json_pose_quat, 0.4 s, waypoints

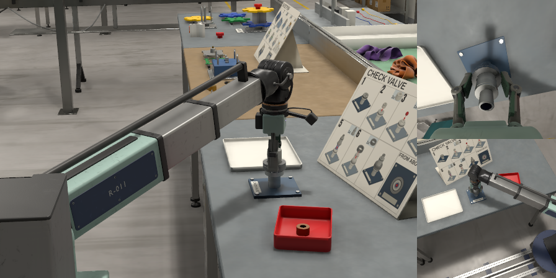R 630 -512 73, 0 0 -100, -97 25 0, 57. Base. Camera -1019 -263 673, 95 -5 -31, -6 -100 -2
{"arm": {"position": [0.630, -0.512, 0.073], "rotation": [0.001, -0.612, 0.791, -0.001], "gripper": 0.057}, "base": [0.000, 0.000, 0.000]}

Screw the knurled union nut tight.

{"arm": {"rotation": [0.000, -0.147, 0.989, -0.002], "gripper": 0.048}}
